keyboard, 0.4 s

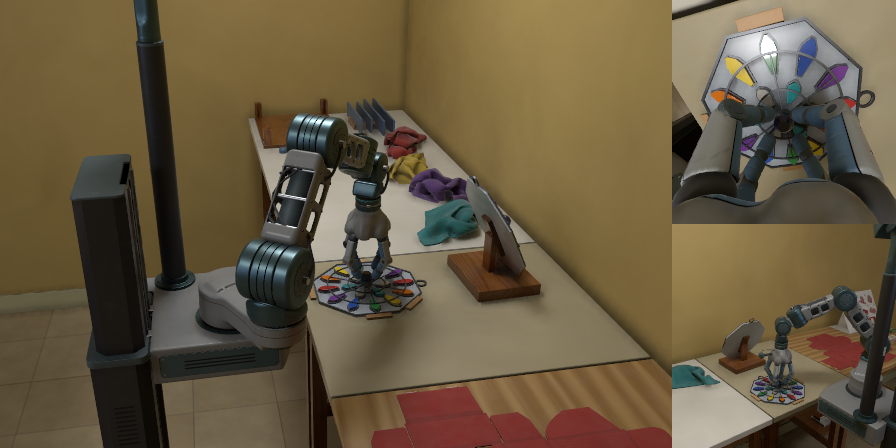R 74 827 1546, 0 100 0, 69 0 -72, 39, tips 0 -29 157, 28 0 157, 0 29 158, -30 0 158. Base. Camera 884, 0 42 91, 100 0 0

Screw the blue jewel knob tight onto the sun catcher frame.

> a18 r72 s14 q24 z21 thumb 0 -3 0 index 3 0 0 middle 0 2 0 ring -2 0 0
